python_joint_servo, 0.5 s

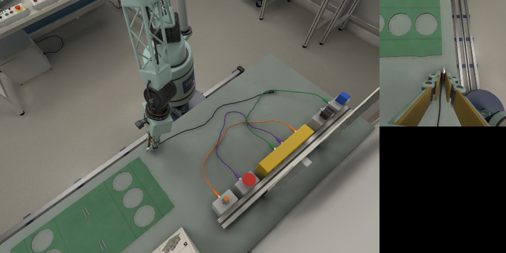R joints 53 24 136 -58 21 121, 277 -502 27, -16 -29 -94, -87 49 0, 13. Torso joints 32. Base. Camera 703 -707 953, -31 35 -88, 84 54 -8
arm.servo_j([0.931, 0.419, 2.382, -1.005, 0.364, 2.106])
arm.gripper.move(0.013)
torso.move(0.032)
base.move(0.000, 0.000, 0.000)

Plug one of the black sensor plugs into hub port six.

arm.servo_j([0.943, 0.395, 2.366, -0.927, 0.383, 2.010])
arm.gripper.move(0.000)
